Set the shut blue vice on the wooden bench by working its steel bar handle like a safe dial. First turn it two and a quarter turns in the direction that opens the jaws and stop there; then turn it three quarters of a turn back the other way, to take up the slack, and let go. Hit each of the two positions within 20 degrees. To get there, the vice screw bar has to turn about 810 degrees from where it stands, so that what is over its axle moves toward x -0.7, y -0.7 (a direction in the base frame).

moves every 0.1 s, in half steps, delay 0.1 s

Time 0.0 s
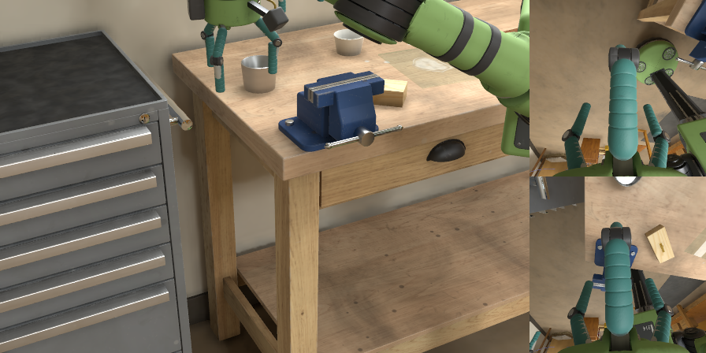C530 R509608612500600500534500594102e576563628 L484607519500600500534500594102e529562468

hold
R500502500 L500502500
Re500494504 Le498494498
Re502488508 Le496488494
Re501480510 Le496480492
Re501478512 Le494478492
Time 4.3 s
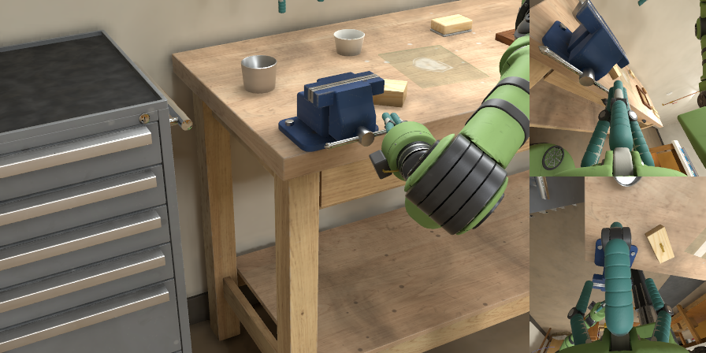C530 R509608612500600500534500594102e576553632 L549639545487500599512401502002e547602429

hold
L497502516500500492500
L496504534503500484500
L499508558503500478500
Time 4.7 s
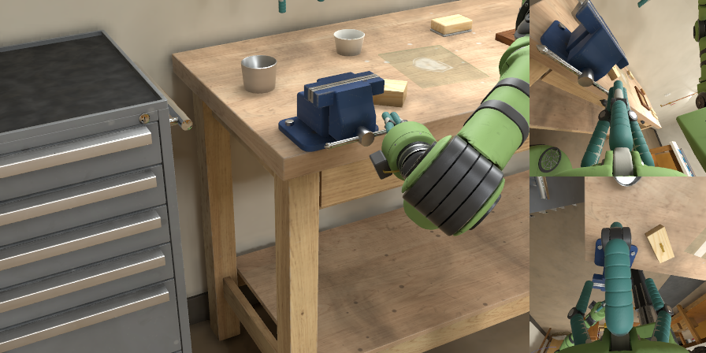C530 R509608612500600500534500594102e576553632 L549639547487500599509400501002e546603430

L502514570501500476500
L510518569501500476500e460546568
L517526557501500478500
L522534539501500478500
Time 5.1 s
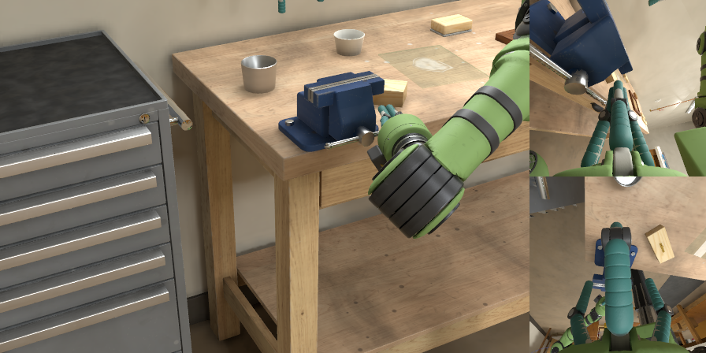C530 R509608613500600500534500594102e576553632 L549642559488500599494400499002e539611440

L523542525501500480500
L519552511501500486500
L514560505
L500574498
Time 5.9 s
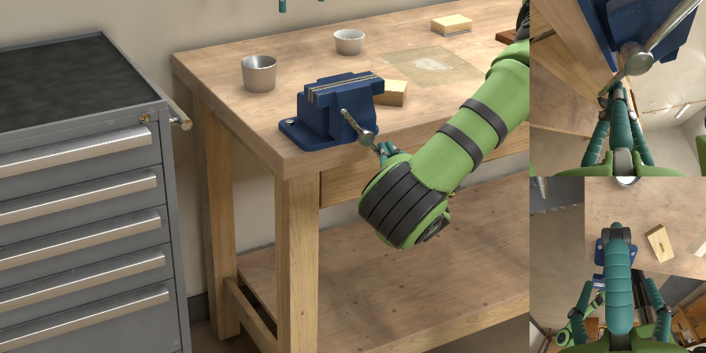C530 R509607612500600500534500594102e576553632 L549663561488498599483401496002e537623451

L394522456
L392484456
L402450460
L430414472
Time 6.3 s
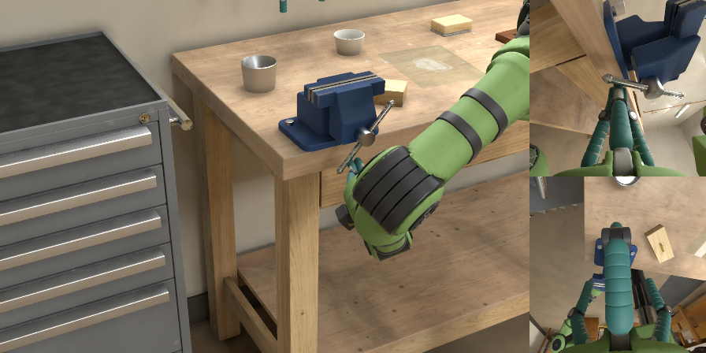C530 R509608613500600500534500594102e576553632 L533665553489500599483402498002e534616449

L459396482e505426452
L494386498e515444455
L527388512e516458463
L563408526
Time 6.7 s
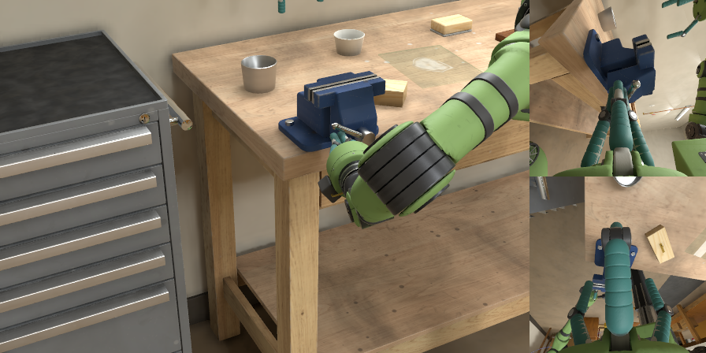C530 R509608613500600500534500594102e576554632 L529646551487502599482402500002e536602439

L588436535
L602476540
L606508542
L596548538
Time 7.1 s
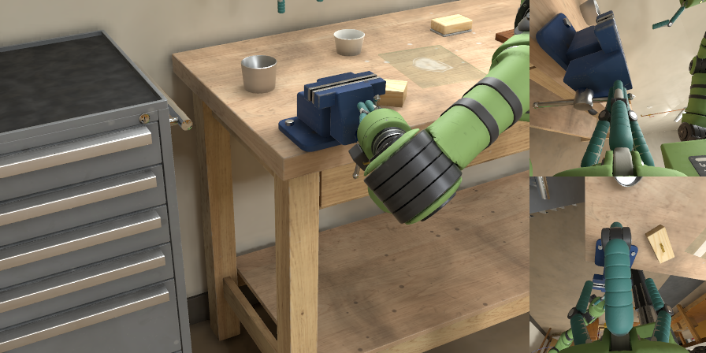C530 R509608612500600500534500594102e576553632 L542638558486500599482402498002e537605439

L578580529e493572556
L551602517e499562550
L522612503e502548540
L485610489e499524524
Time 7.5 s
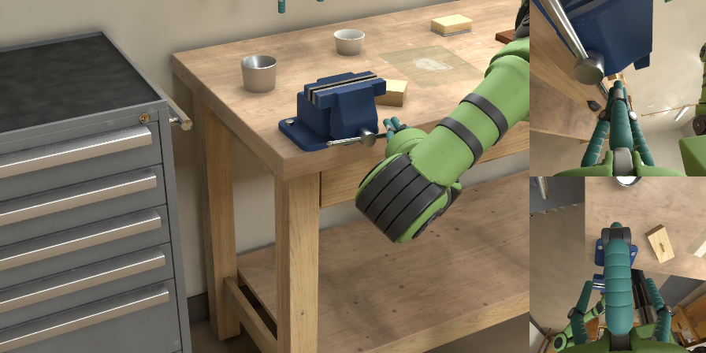C530 R509608612500600500534500594102e576553632 L553652562485497599483402495002e536618449

L449596475e495508514
L420570463e490484499
L403542454e485466491
L395504454e492454471
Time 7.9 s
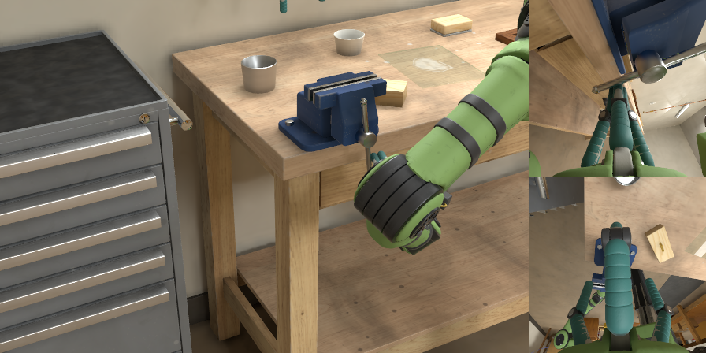C530 R510607612500600500534500594102e576554632 L545666557488498599483402496002e535620452

L396470456e501444454
L414434463
L439410474
L477394489
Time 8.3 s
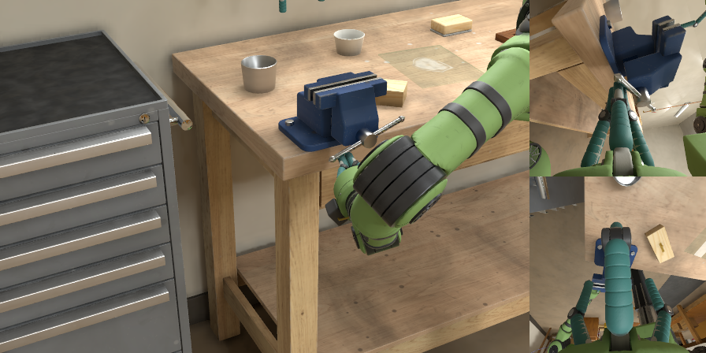C530 R509608612500600500534500594102e576554632 L530659550489501599482402499002e534611445

L510388505
L545400519
L572422528
L596460538e499524510
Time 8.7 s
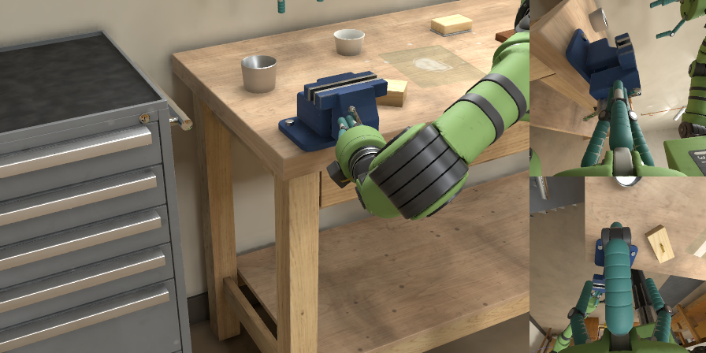C530 R509608612500600500534500594102e576553632 L532641552487500599482402498002e538602437

L604490540e488544533
L602528540e483564551
L590562533e489574555
L569590524e497570552
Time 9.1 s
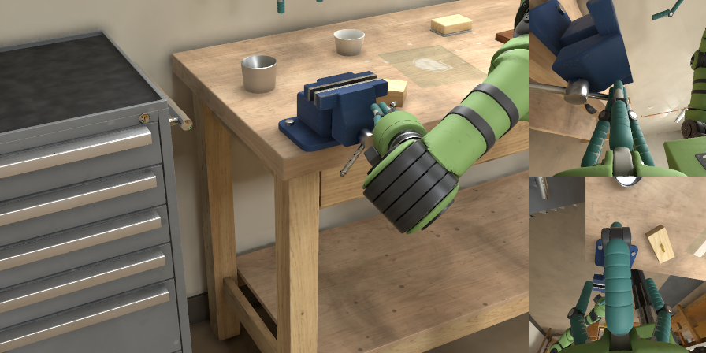C530 R508608612500600500534500594102e576553632 L548641558485500599483402497002e537609441

L539604510e503560544
L506604498e502538530
L481594487e499522520
L463574482
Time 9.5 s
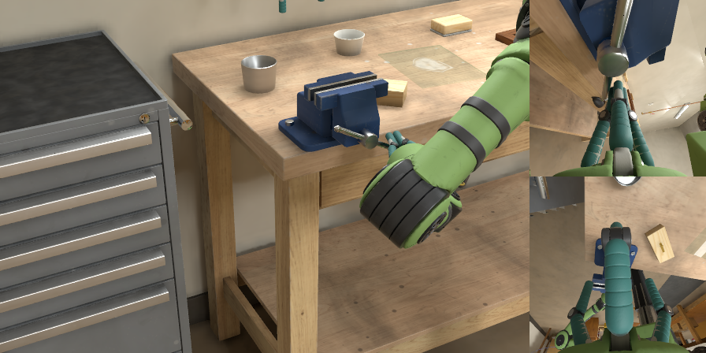C530 R509608612500600500534500594102e576553632 L553658560487499599483402496002e537621449

L459554480
L463536484
L471524488
L480516493
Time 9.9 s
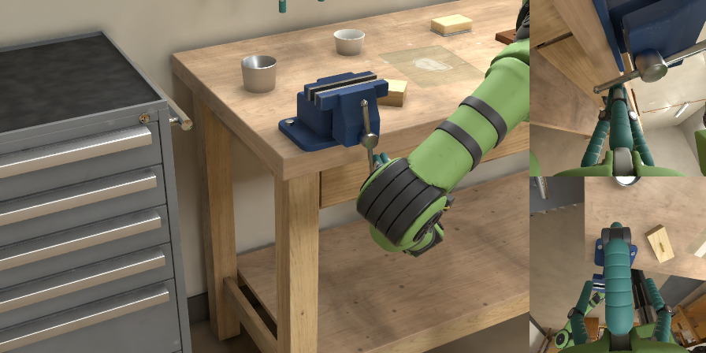C530 R509608612500600500534500594102e576554632 L547666557488498599483402496002e536621450

hold
hold
hold
hold
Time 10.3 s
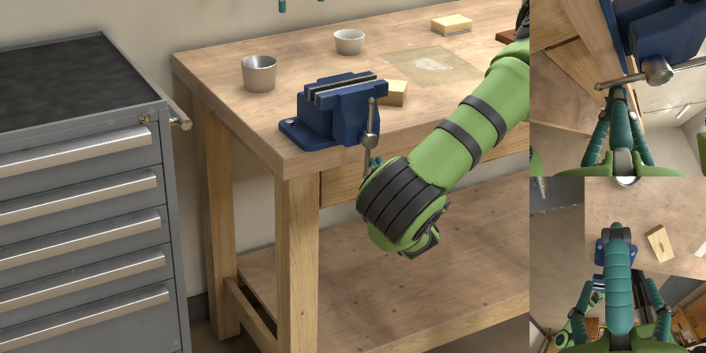C530 R509608612500600500534500594102e576554632 L545667556488500599482402498002e536620450

L514496507
L531484514
L551458521
L553434521
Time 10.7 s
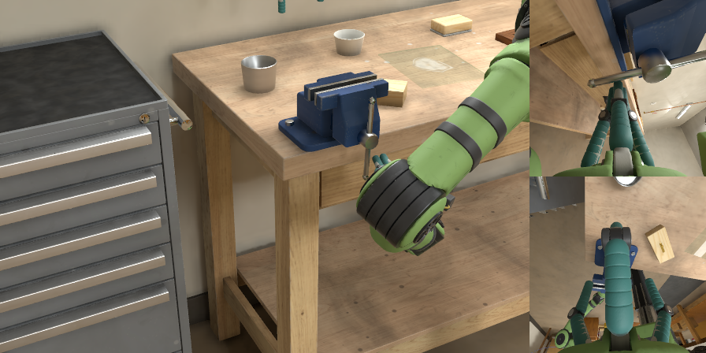C530 R509608612500600500534500594102e576554632 L549665558487500599482402498002e537621450

L533408514e501476480
L508398502e496456472
L479406491
L461426484
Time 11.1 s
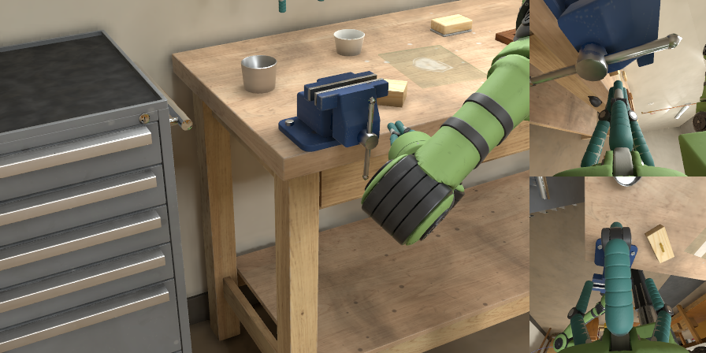C530 R509608612500600500534500594102e576553632 L554648560487501599482402498002e537618447

L455448481
L455466481
L455480479
L449490477
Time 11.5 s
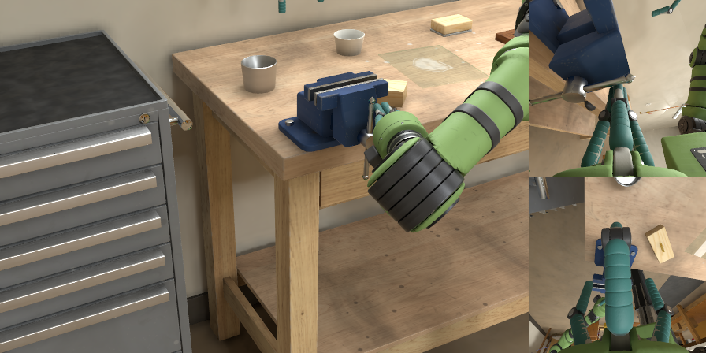C530 R509608612500600500534500594102e576553632 L546639556488501599482402498002e538608439

L432502472
L420518467
L416546467
L426574472e481504521
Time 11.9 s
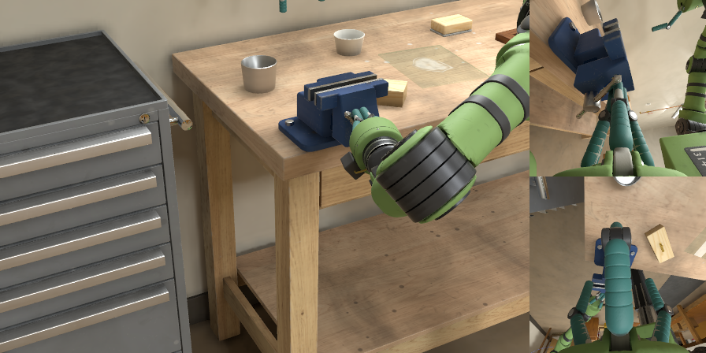C530 R509607612500600500534500594102e576553632 L535641551489500599482402498002e539603436

L447600481
L476618495
L515614509496496500500
L551600525
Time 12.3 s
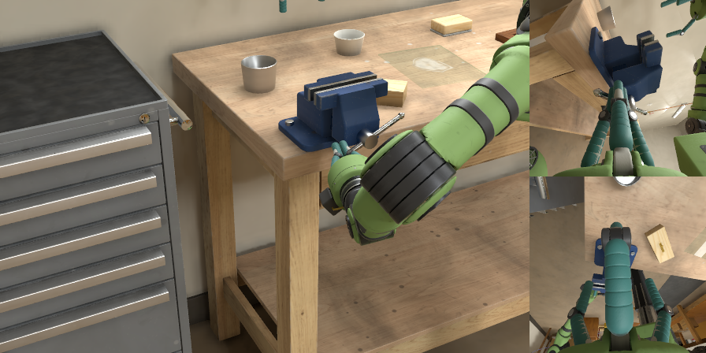C530 R509608612500600500534500594102e576554632 L528657549489497599483402495002e536607442

L580570535
L598538542
L600504542e515540517
L592478538
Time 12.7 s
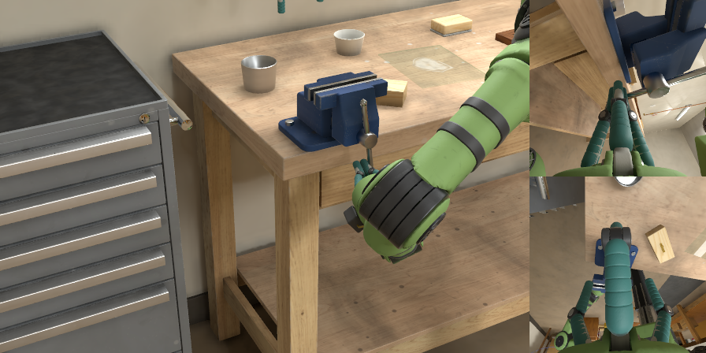C530 R509608612500600500534500594102e576554632 L541667556486499599483402496002e537620448

L570460528
L551454521
L533462512
L520472507
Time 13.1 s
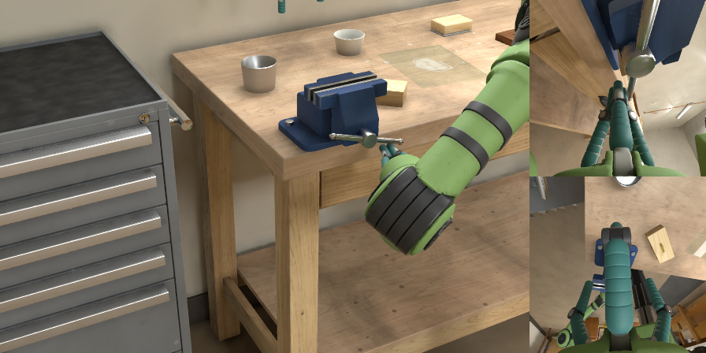C530 R509608612500600500534500594102e576553632 L552661560488501599482402498002e539623448

L510484505
hold
hold
hold
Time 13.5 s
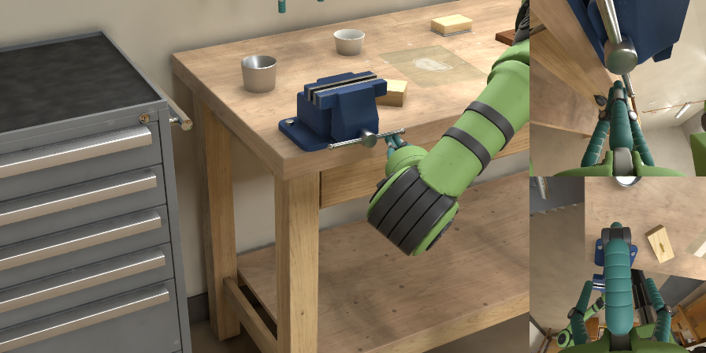C530 R509608612500600500534500594102e576553632 L554658561488500599482402498002e539623448

L501504486
L502508470
L503512446
L504510430500500500540
